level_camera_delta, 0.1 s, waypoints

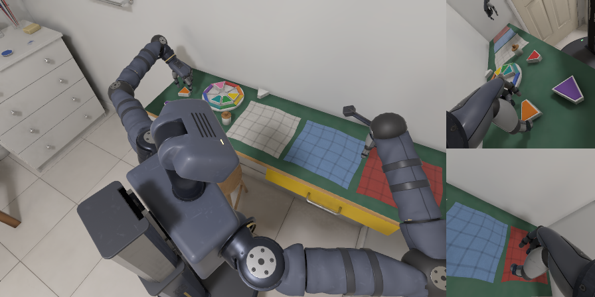R 434 646 466, 0 100 -1, 74 0 67, 25, tips 15 19 125, 15 75 126, 7 44 74, -10 40 66, -21 39 60. L -223 770 955, 3 100 -2, -85 4 53, 40, tips 16 -9 125, 15 -84 126, 6 -44 74, -10 -41 65, -22 -39 59. Base. Camera 1643, -4 80 60, 100 5 0

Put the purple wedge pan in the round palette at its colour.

R500499499500501501501t500500500i500500500m500500499r500500500l500500500 L482481479500500500501t500500500i500500500m500500500r500500500l500500500 B500500500
